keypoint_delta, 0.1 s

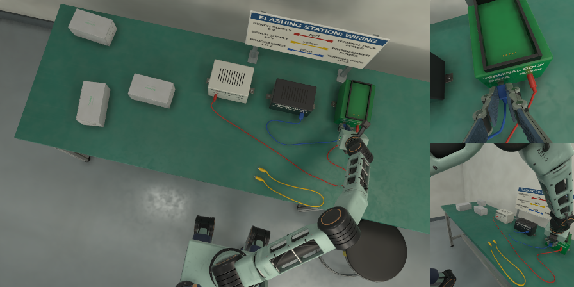R 531 1508 379, 12 83 55, 98 0 -21, 16. Base. Camera 2317, 0 98 20, 100 0 0

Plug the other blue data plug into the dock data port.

R501499510515500497485500504 B500500500
